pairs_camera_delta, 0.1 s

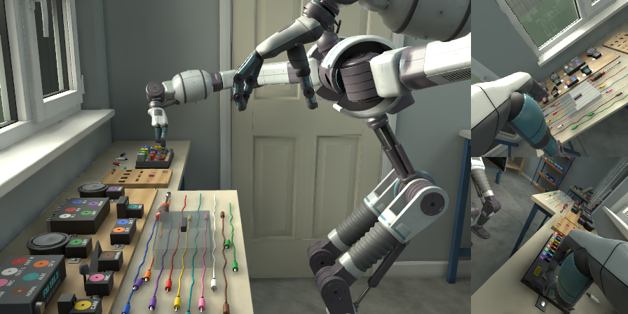R -313 -44 1936, 2 98 19, 15 18 -97, 0, tips 24 46 133, 27 70 136, 9 55 81. L 85 -114 921, 0 97 25, 100 0 -1, 119, tips 22 14 152, 30 -130 154, 6 -130 154. Base. Camera 487, 0 -97 -25

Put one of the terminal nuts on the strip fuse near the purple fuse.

R: position x=-1 y=-3 z=-1 thumb thumb_x=+1 thumb_y=+2 thumb_z=+0 index index_x=+0 index_y=-3 index_z=-2 middle middle_x=+0 middle_y=+0 middle_z=+0 | base forward=+0 left=+0 turn_left=+0.0
